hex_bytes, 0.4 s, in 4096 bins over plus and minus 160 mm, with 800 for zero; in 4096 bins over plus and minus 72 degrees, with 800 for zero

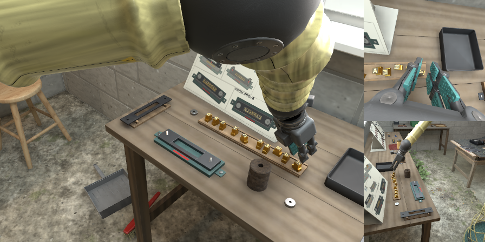R 317 571 630, 43 87 25, 51 0 -86, 22. Base. Camera 1416, 0 61 79, 100 0 0

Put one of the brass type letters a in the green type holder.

7997DD8F17F58007FACDE800800800
